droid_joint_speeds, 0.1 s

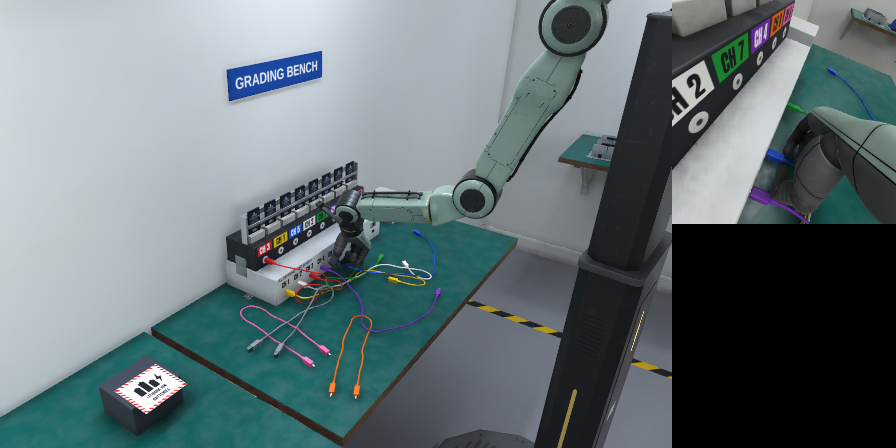R joints -15 14 65 -25 -73 115, 606 63 21, 25 28 -93, 4 -96 -28, 9, tips 22 36 129, 23 76 131, 8 52 88, -13 49 79. Torso joints 838. Base. Camera -300 1133 860, 58 -68 -45, -75 -66 2

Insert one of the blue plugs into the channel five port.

[-0.01, -0.01, -0.01, 0.00, 0.01, 0.01, 0.97, 0.010, 0.030, 0.000, 0.010, -0.032, 0.000, 0.000, 0.000, 0.000, 0.000, 0.000, 0.000, 0.000, 0.000, 0.000, 0.00]
